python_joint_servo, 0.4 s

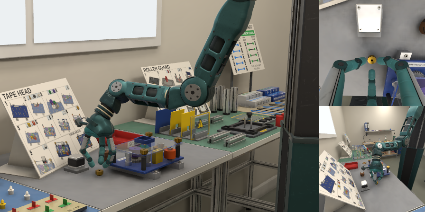R joints 19 16 76 32 -67 125, 510 -88 895, 0 0 -100, -86 -51 0, 31, tips 0 -24 152, 20 12 152, -20 12 152. Torso joints 835. Base. Camera 201 1552 1401, 7 -98 -19, -100 -8 3
arm.servo_j([0.327, 0.277, 1.332, 0.559, -1.173, 2.178])
arm.gripper.move(0.031)
arm.move_thumb(0.000, -0.024, 0.152)
arm.move_index(0.020, 0.012, 0.152)
arm.move_middle(-0.020, 0.012, 0.152)
torso.move(0.835)
base.move(0.000, 0.000, 0.000)

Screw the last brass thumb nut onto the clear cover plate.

arm.servo_j([0.329, 0.283, 1.278, 0.572, -1.133, 2.147])
